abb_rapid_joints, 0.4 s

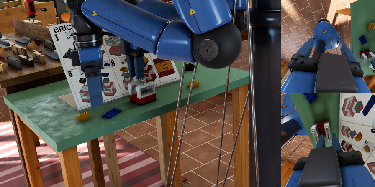R joints -21 -6 113 0 -106 -50, 372 -104 90, 1 0 -100, 94 -33 1, 27. L joints 5 -29 142 0 -113 35, 244 230 154, 0 0 -100, 64 -77 0, 94. Torso joints 717. Base. Camera -377 880 460, 57 -75 -34, -82 -57 -10
T_ROB_R: MoveAbsJ [-21.0,-6.4,113.3,-0.1,-106.4,-49.9], vmax, fine, tool0;
T_ROB_R: g_MoveTo 26.7;
T_ROB_L: MoveAbsJ [5.2,-28.7,142.0,0.1,-113.4,34.9], vmax, fine, tool0;
T_ROB_L: g_MoveTo 94.0;
Set_torso [717.4];
Set_base [0.0,0.0,0.0];

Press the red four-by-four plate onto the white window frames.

T_ROB_R: MoveAbsJ [-21.0,-5.8,114.0,-0.2,-108.3,-49.9], vmax, fine, tool0;
Set_base [0.0,-0.4,0.0];
